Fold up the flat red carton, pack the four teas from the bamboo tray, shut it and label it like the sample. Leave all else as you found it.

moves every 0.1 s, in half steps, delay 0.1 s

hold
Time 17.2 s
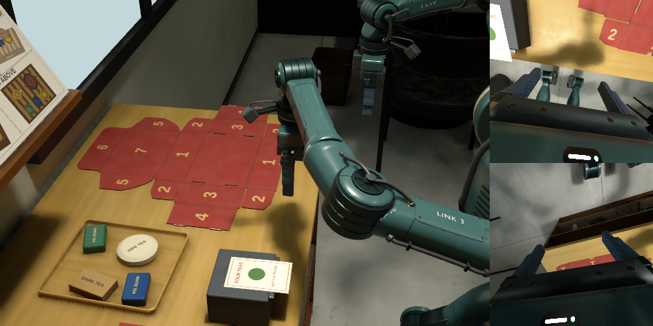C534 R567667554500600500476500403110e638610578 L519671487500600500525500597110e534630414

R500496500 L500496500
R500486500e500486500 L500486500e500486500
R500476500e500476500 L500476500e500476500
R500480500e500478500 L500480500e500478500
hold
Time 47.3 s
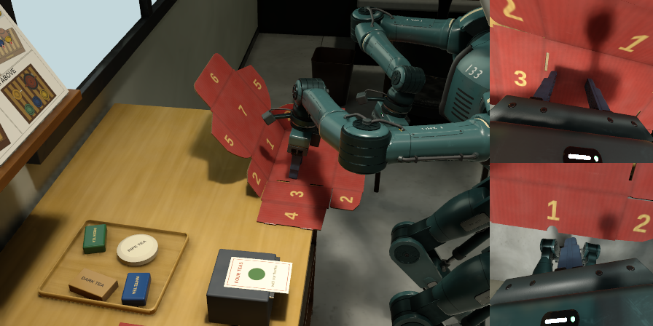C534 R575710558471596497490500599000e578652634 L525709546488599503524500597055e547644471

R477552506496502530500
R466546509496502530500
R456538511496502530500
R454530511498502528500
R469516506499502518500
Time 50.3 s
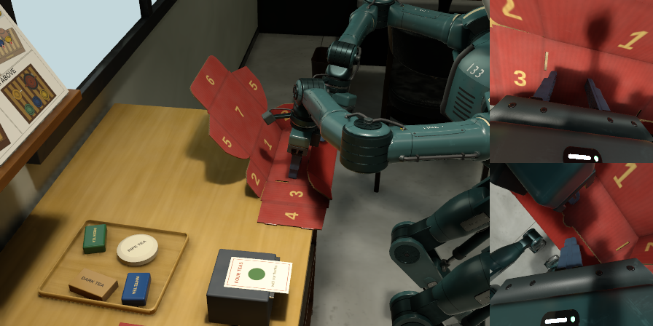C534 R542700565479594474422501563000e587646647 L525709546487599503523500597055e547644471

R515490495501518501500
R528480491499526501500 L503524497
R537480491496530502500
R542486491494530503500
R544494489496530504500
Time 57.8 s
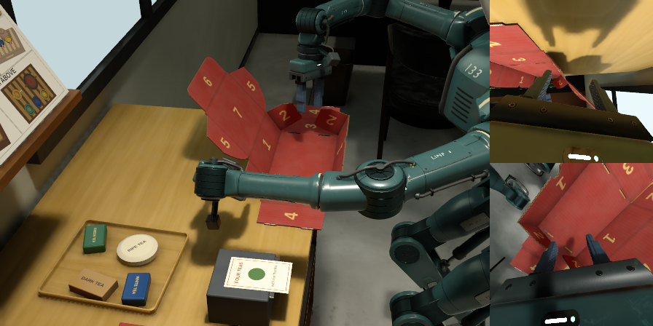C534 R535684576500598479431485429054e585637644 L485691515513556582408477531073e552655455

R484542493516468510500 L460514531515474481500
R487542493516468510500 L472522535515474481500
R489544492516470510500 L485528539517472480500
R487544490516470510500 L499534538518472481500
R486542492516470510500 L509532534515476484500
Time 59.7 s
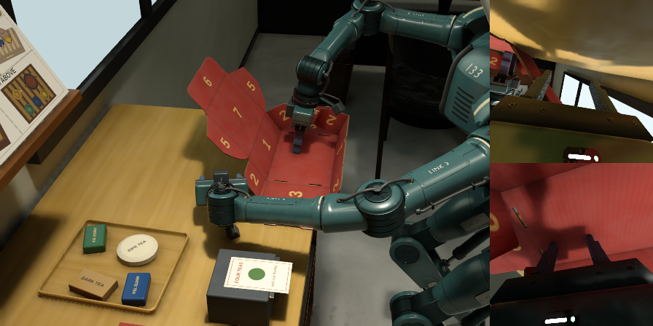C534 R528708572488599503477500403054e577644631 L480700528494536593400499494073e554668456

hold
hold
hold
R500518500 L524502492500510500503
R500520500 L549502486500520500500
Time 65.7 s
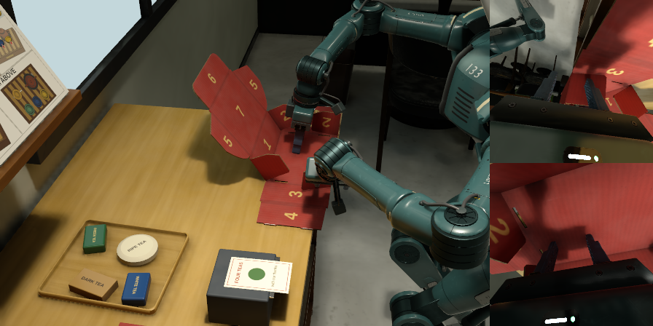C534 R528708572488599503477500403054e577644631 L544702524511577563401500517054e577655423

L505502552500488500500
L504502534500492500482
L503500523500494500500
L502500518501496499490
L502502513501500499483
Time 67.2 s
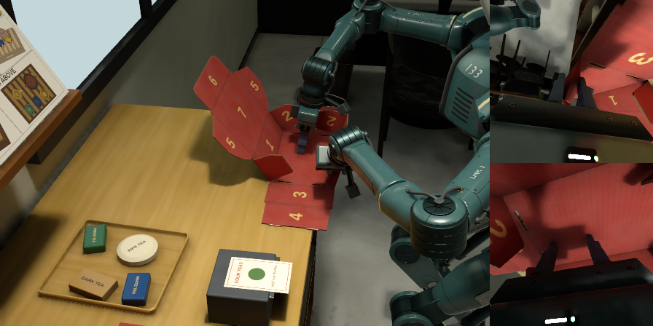C534 R531708571487599502478499402054e578644633 L549702534504577564400500507029e571654428

L493502461500510500524
L492502453500512500500
L492494451499512499540
L491460461486510497540
L485428478474506495540
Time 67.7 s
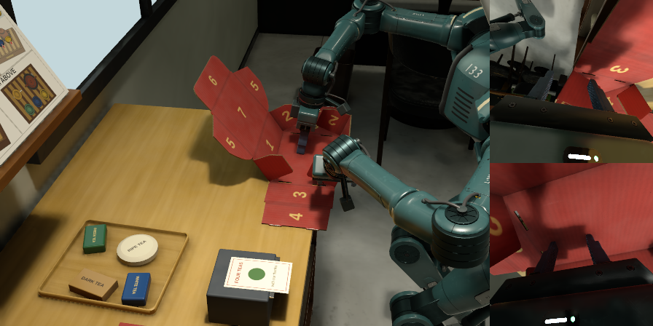C534 R531708571487599502478500402054e578644633 L547701524510577564401500515066e578654423

L466424498469506495535
L441440510469506495500e428456569
L424456521469504495500
L417470529469504495500
L419490539469506495500
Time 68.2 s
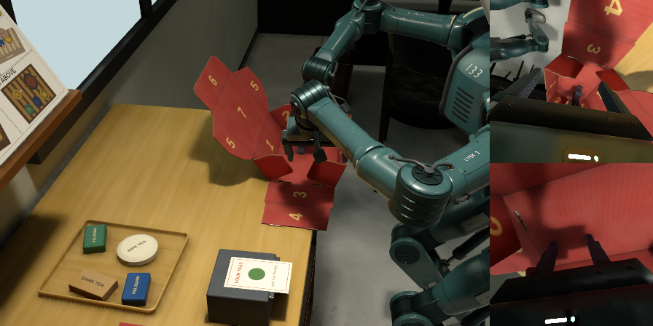C534 R531708571487599503478500402054e578644633 L533684524517591537402510520110e564644436

L429506543470504496500
L455510529480502498500
hold
hold
hold
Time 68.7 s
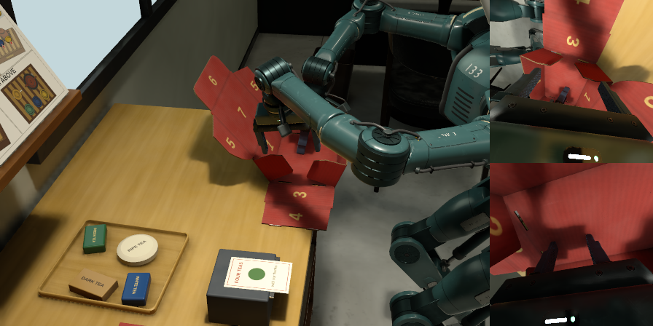C534 R531708571487599503478500402054e578644633 L521684531520596520403516520110e552640457

hold
hold
L500512500
L503518500
L511516497
L520508497
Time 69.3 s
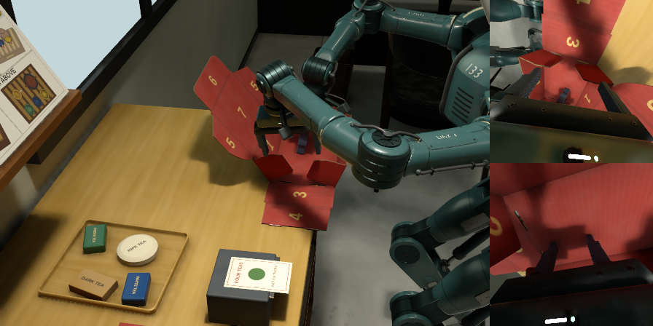C534 R531708571487599502478500402054e578644633 L522686531520596521403516520110e552641457

L524504495
L524506498500500500491
L517510497502500507500
L510516498503500514500
L506518500503500517500
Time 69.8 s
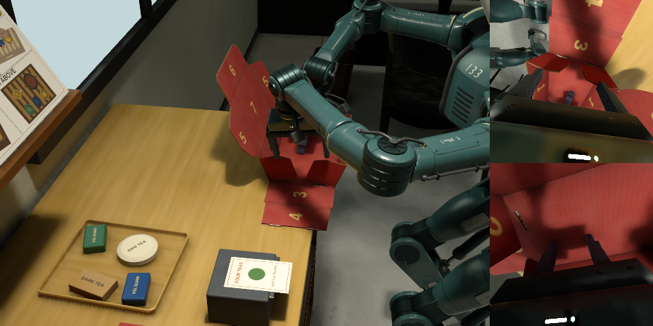C534 R531708571487599502478500402054e578644633 L527688530517596521403513520101e554642452

L504518501503500517495
L500516503503500511500
L494512506500500506477
L493516507500500506500
L492516509500500508480
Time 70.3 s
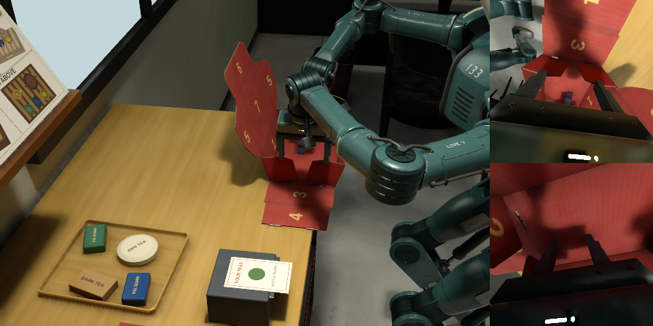C534 R531708571487599502478500402054e578644633 L528690530505597524402500520087e556642448

L493516507502500510500
L494516506502500507500
L496520504500500503500
L499524504
L499524501
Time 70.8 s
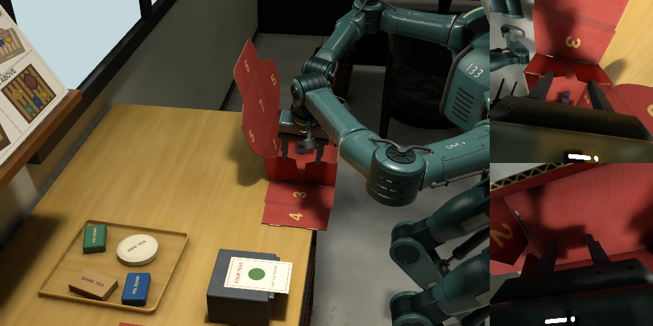C534 R531708571487599503478500402054e578644633 L527691532498597526402492520066e556643448

hold
hold
R504484501
R504446501500500497460
R501412501499500499460 L500524497497500497500
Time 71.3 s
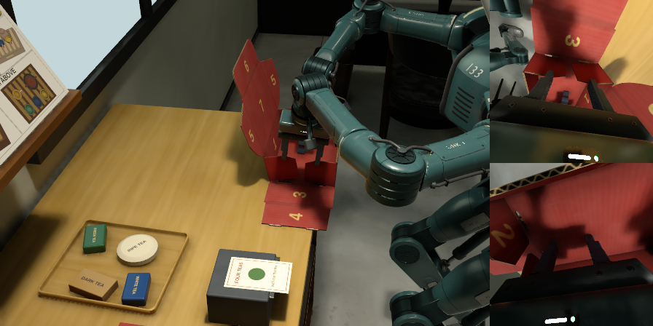C534 R531707571488599503479500402054e578644633 L527691532497596527402491520065e556643448

R504406504497502500460
R513414524490506502460
R525432543484510502464
R533460564482512502500
R538486576482512502500e573506589
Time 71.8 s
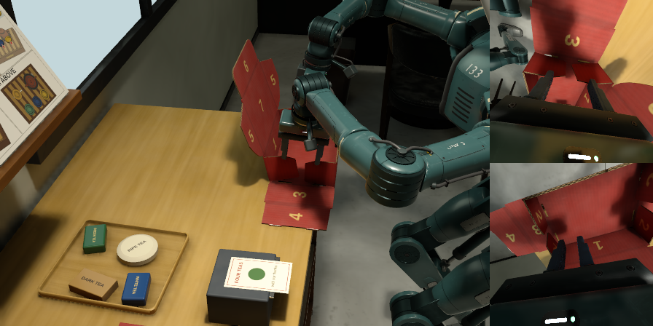C534 R535684576486599496475493404018e584634641 L527691532496596527403490520065e556643447

R541500584482512502500
R541502584483512503500
R543508583482512502500
R544514581482512502500
R546526577482512502500
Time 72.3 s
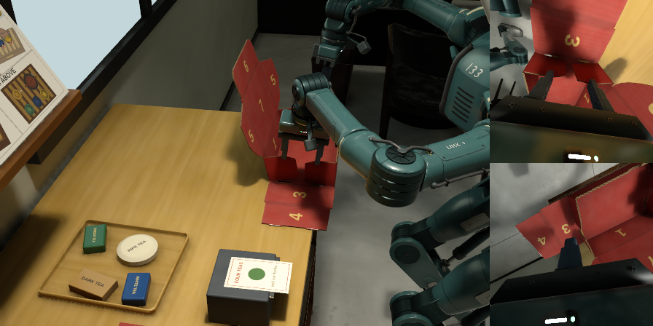C534 R547682599481596481465476410000e607639663 L527691532496596527403490520065e556643447

R548536571483512503500
R547544567483512503500
R547550564482512502500
R542560557482512502500
R535572550482512505500
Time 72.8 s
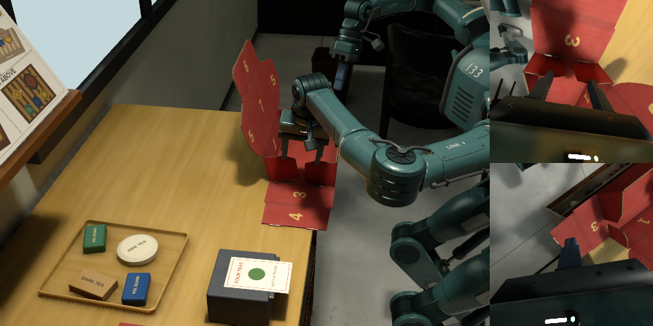C534 R560692618475591468456460420000e637648674 L527691532496596527403490520065e556643447

R519584529482512505500
R504590507482512505500
R490582482482510507500
R481574462479510513500
R476564447479510516500
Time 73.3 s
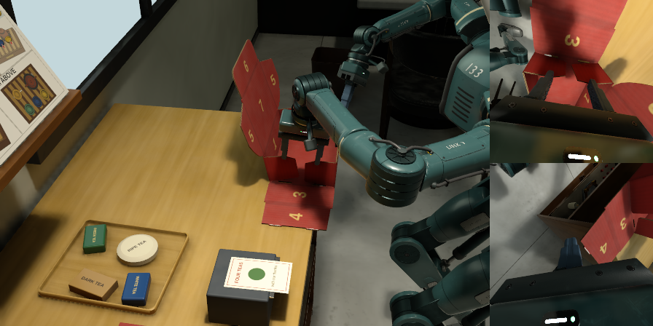C534 R564711624468584456450446432000e650652675 L527691532496596527403490520065e556643447

R478554445481508515500
R484530465487504510500
R494510489
R499502499
hold
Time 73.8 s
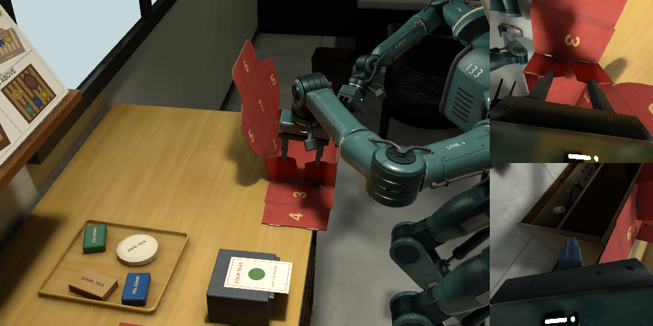C534 R560725613455572447454430445000e645656675 L527691532496596527403490520065e556643447

R499498501
R499476510 L500526497
R499454516499500501500 L500528497
R499444513497498503500
R499442507494494503500
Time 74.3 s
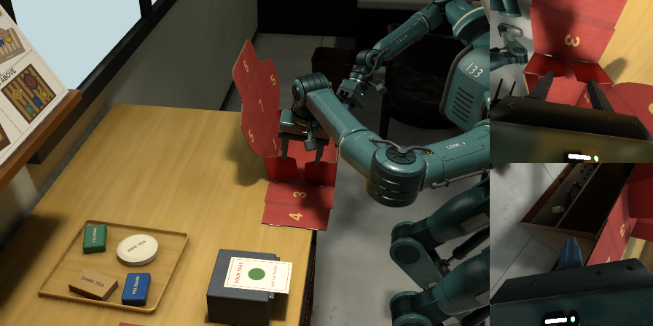C534 R560719615455571446454430445000e648654675 L527692532496596527403490520065e556643447

R492442500493486504500
R483444498493478504500
R474448495494476503500
R469450492494476503515e459496502
R464456491494474503500e450494500 Le496504507
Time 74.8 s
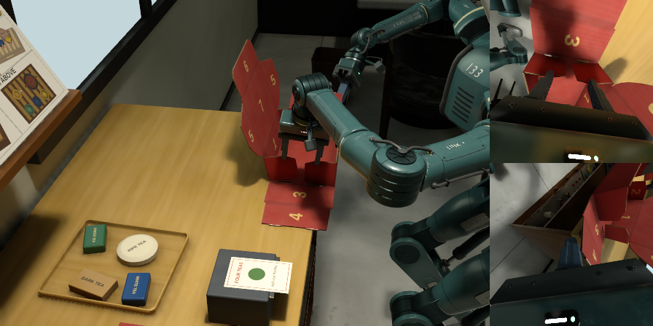C534 R558704615461567436465425443000e648652675 L527692532496596527403490520065e556643447

R463458489494472503530
R463466487493472502500
R459470485492474503536
R456470483493478502500
R457468475494482500540
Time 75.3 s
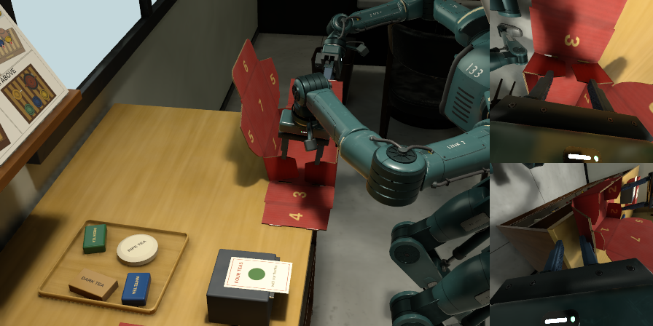C534 R548692612477561424483421442035e633652674 L527692532496596527403490520065e556643447

R465466455497490500540
R477468440500498500535
R489480456
hold
R497502500 L501530499
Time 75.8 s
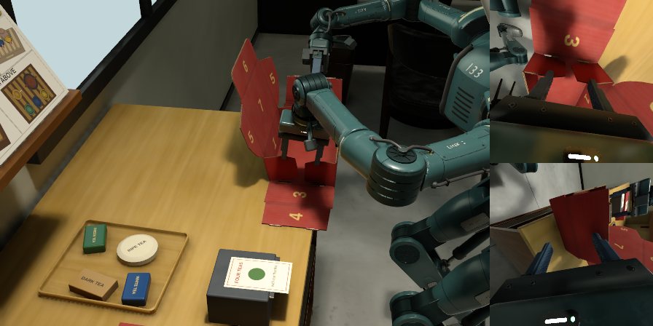C534 R541684601483559421488419442080e620652670 L527692532496596527403490520065e556643447

hold
hold
hold
R484496476502500507500
R474490452502500516500e477490492
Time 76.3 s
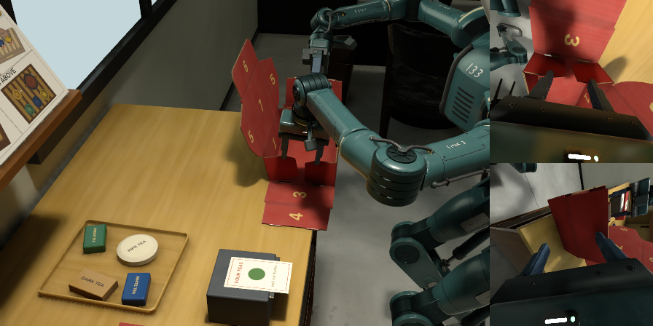C534 R541684601483559421488419442088e620652670 L527692533495596527403490520065e556643447

R471496444503500520500e476494491
R473506447506500520500
R473518450507500518500
R476524452510502518500 L501528496496500493493
R481524468514502514500 L508530494494500486500
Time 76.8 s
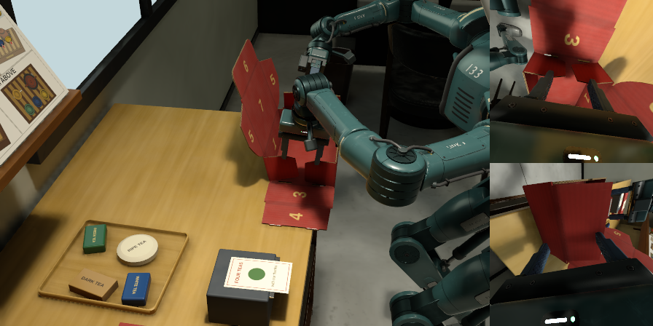C534 R535684588473559424502421439088e614651668 L527692533496596527403490520065e556643447

R487516485516504510500 L511532494492500479500
R491512492517504508500 L508528494493500482500
R491512495519504507495
R493514496520506502500
R494514494520508500500
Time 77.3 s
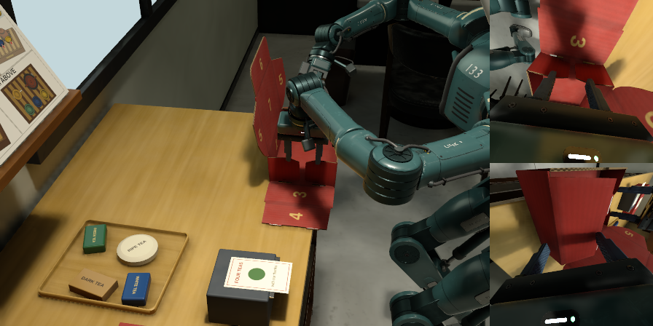C534 R531688583464567435507433426084e610648666 L528692532504597526402499521056e555643449

R496514496521506498500
R494514494521506498494e478468485
R494518494527510498500
R491518497534512499494
R492516500535512501500
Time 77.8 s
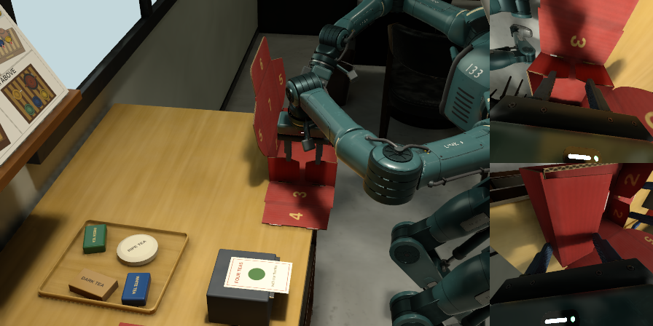C534 R531692582460580455500451413073e604640662 L528692532505597526402499521056e555643449

R492514500534514499493
R493514502532514498500
R493512502531512499493
R492514506530512501500
R490514504530512501489
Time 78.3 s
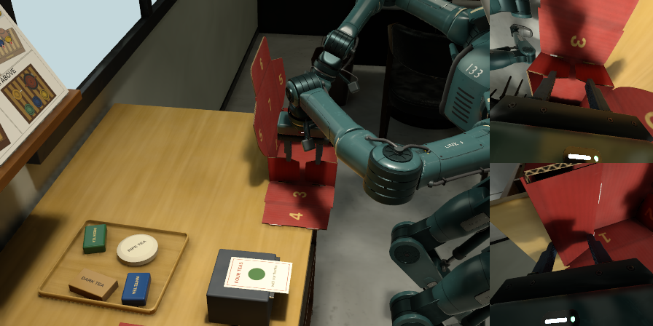C534 R529695582456589487489480403058e594632652 L528692532505597526402499521056e555643449

R492514509528514502500
R493516507523512502492
R496526507514506500500
R496534504
R499528504
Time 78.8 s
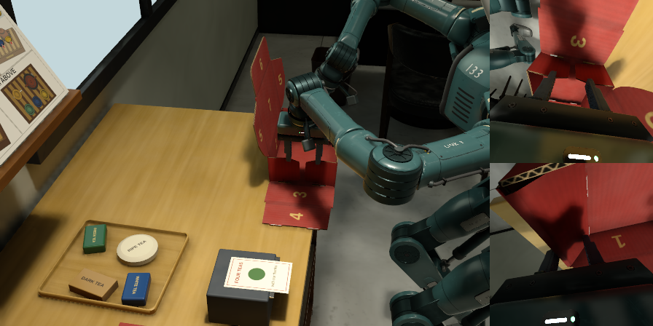C534 R528699584455589510479500402043e587628643 L528692532505597526402499520056e555643449

hold
hold
hold
R496506504501498499486
R492506509501498499472
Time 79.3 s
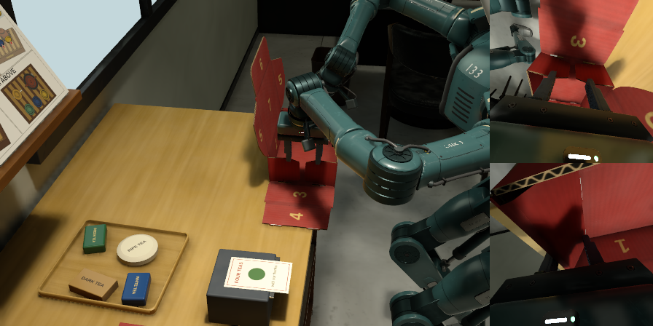C534 R528701585455589509480500402043e587630643 L528692532505597526402499520056e555643449

R493508513500498500500
R496508513500498500490
R499510510501500499490
R497512509503500497490
R499512507503500497490
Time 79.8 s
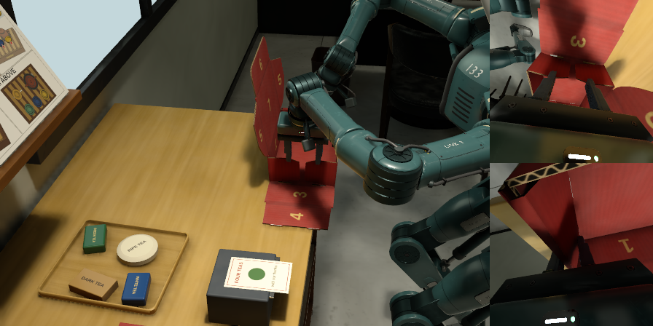C534 R528701587455589507481498402023e588631645 L528692532505597526402499520056e555643449

R499514507504500498490
R497528506506500497490
R497544506506500497490
R497560506e486518489
R499572507
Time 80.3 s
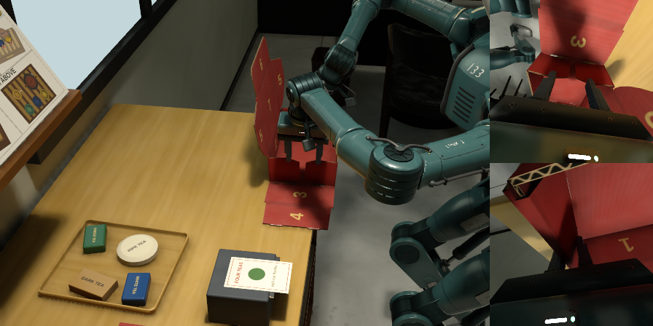C534 R528701587454588506481497402020e588631646 L528692532505597526402499520057e555643449

R499576507
R493506502500500497500 L493506502499500499500
R493500502499500499490
R491498497500500503493 L494508500500500500500
R500502497500500500500
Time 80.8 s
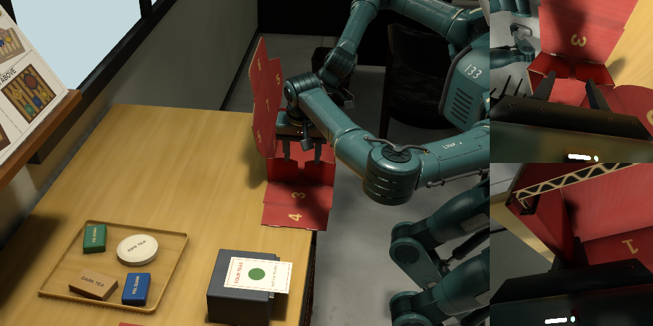C534 R527703588452587507481498402011e588631646 L528692532505596526402500520058e555643449

hold
hold
L500510500
L500516500499500499497
L501518499498500496500
L504518498498500493500
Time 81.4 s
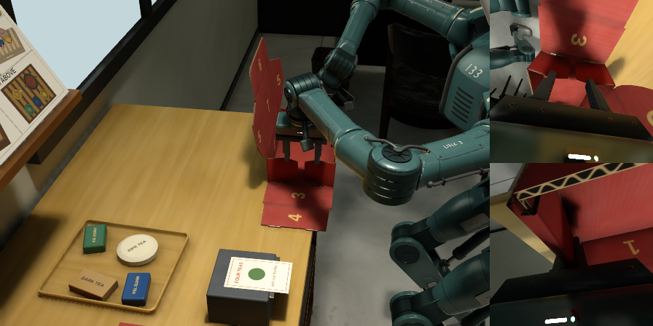C534 R527703588452587509481499402009e588631645 L528692532505596526402500520054e555643449

R500506497497498497500
R504516498498496493500 L504516498497500494500
R504522498498496493500
R504530498
R504536498
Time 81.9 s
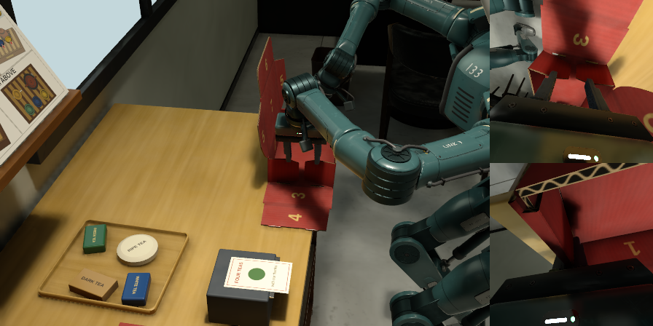C534 R527704588453588508482499402009e588631645 L528692532508596526402503520054e555644449

R504540498
R503536500498498496503
R503532500500496497497
R501528501500498497496
hold
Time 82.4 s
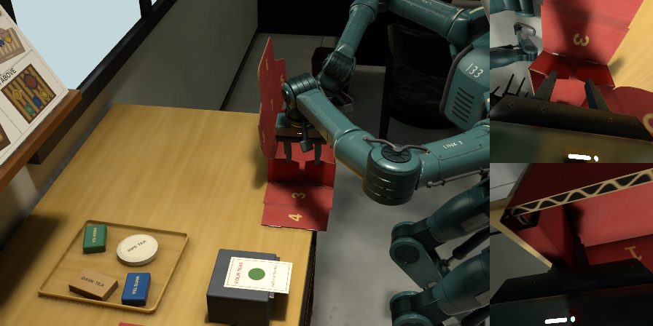C534 R527706588455589507482499402010e587633645 L528692532508596526402503520054e555644450

hold
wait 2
R501518501 L498504490
R500512503501498501497 L497492480
R500510503 L494482466
L492476456499502501460
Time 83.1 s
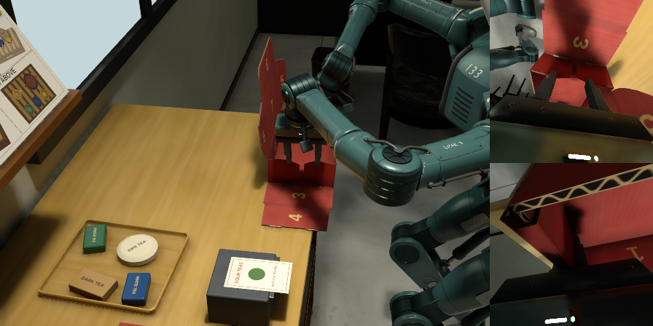C534 R527706588456589507482499402009e587633645 L528692530509596525402504520055e555644448

L502490441502506504460
L510506432503514508460
L513514435505522513460
L512512445506530517465
L510512449506532520500
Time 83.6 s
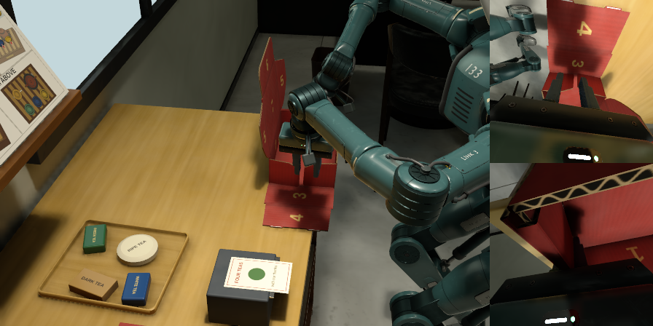C534 R527706587456589507483499402009e587633645 L529690515505596527405497530026e564645435

L512514450506532520500
L512516450506532520500
L512516450506530520500
L512518450506530520500
L513518452505532518500
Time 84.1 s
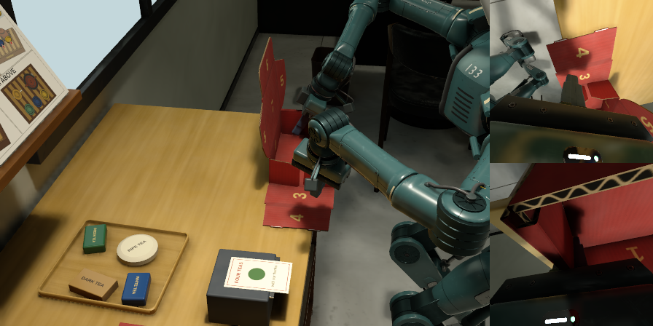C534 R527706587456589507483499402009e587633645 L532694501496594533420477556000e579648422

L513518452506532517500
L512520453507532518500
L509526456506532520500
L509534462506532520500
L506542473506532520500
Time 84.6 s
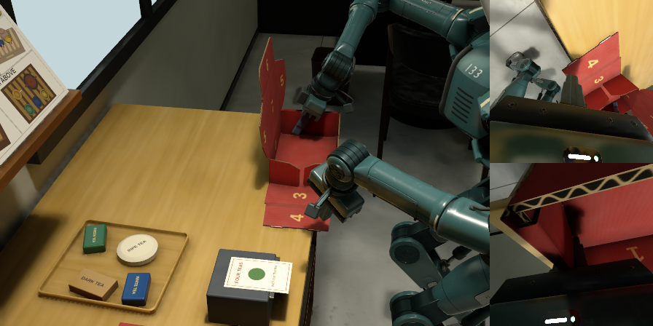C534 R527706587456589507483499402009e587633645 L536699488490591541445460574000e595649413

L502550483506532520500
L500554494506532520500
L499554504507530518500
L496560524514514514500
L497564544521498509500
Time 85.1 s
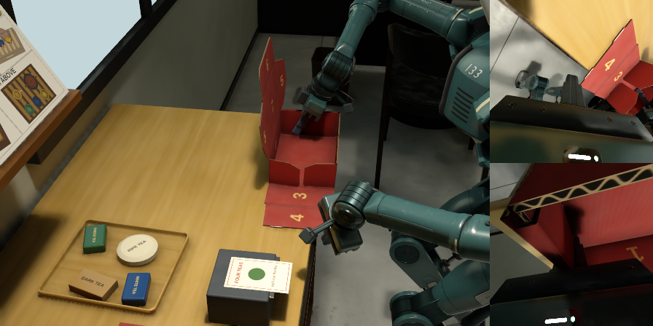C534 R527706587456589507483499402009e587633645 L537711484487586550474449582000e602650411

L500562558526492508500
L500554558524492507500
L499534538514494505500
hold
hold
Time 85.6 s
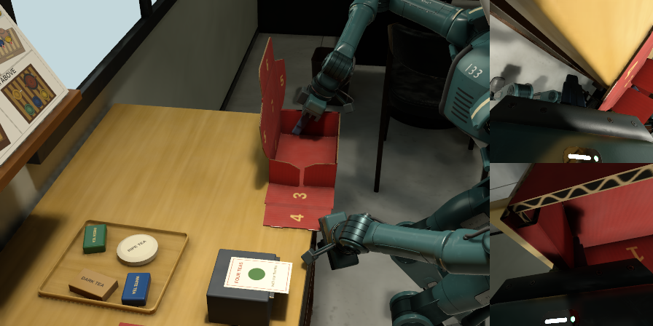C534 R527706587456589507483499402009e587633645 L536726497479572566478431569000e596654413

hold
hold
L500500500
L501498501
hold
hold
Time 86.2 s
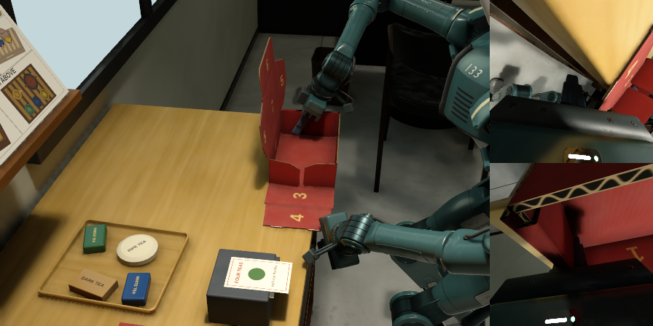C534 R527706587456589507483499402009e587633645 L536726497478572566478431569000e596654413

hold
L497476494501498499500
L496452490503498500500
L497442492504502501500
L497440494507506501500
L493440502507514501500
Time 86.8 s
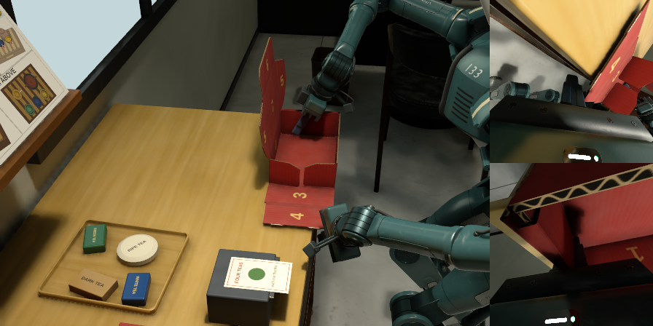C534 R527706587456589507483499402009e587633645 L536718496478571567478430568000e600652411

L487442507507520501500
L483446515507524501500
L479448519507526501515e465500511
L476452522508526500500e456498514
L475458523508526500530
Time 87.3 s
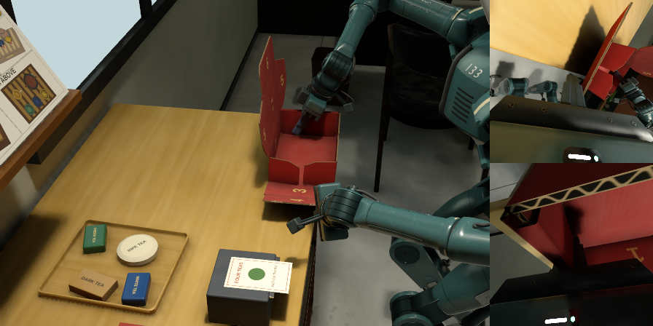C534 R527706588456589507482499402009e587633645 L533702498490566574492425566000e597651412

L474466525508528500500
L474470527508528500535
L472466532508524500500
L475464537506516500540
L488464553503508500540
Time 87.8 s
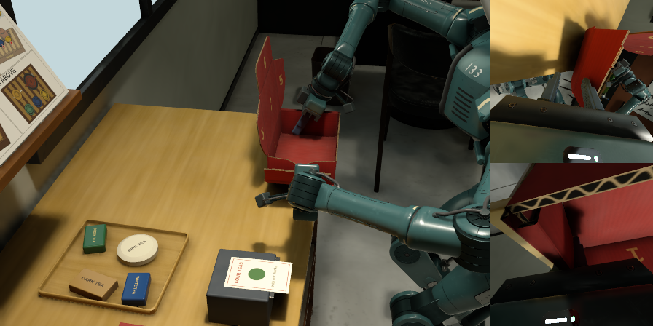C534 R527706588456589507482498402009e588633645 L526692505510560579508420560045e583652419

L501468562500502500534
L505480544500500500500
hold
L500500500
hold
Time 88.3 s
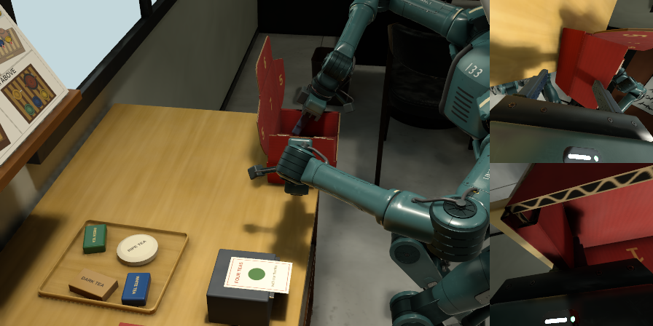C534 R527706588456589507482498402009e588633645 L525686516513559579510420559088e576652424

L499500504501500501500
L496494530502500507500e492494506
L494490555503500514500e478490517
L494494564503500520500
L496506560502500521500
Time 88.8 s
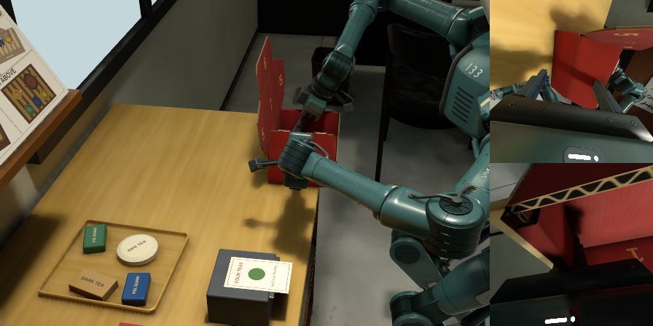C534 R527706588456589507482499402009e587633645 L525684522510559580515419557088e574651426

L496518557499500521500
L494524552496498521500
L494522535492496517500
L496514518489496514500
L496512510486494514500
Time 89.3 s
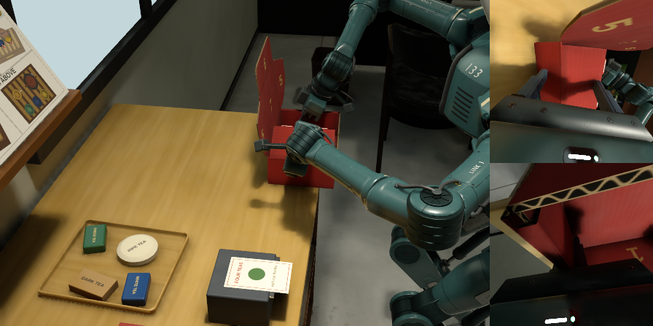C534 R527706588456589507482499402009e587633645 L524688535498561579529425559088e569651430

L495512509485494513495
L496512507483494509500
L497514506482494507500
L497514506480492506500
L499512507480492506494
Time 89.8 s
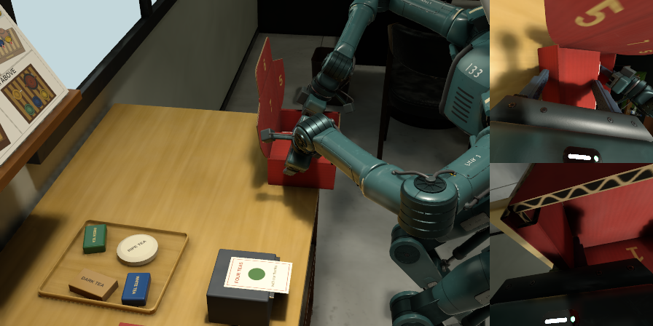C534 R527706588456589507482499402009e587633645 L523691537487571569534438570083e566647433

L496514507475490509500
L494518506469488512494e475466534
L493514504466488512500e473462543
L494512506468486511493
L494512503471486511500
